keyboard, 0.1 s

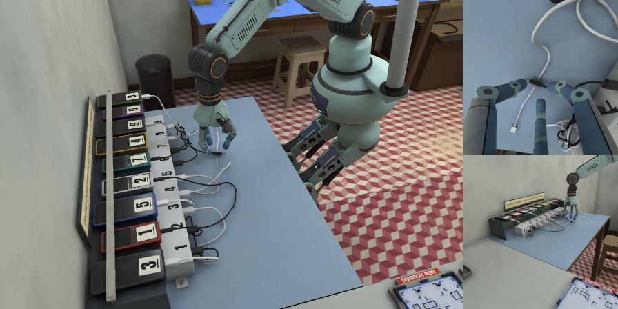R -54 634 760, 1 100 0, -100 1 3, 35, tips 0 -34 146, 18 10 148, -19 11 148. Base. Camera 672, 0 66 75, 100 0 0

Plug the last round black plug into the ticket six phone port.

> x9 middle 1 -1 0
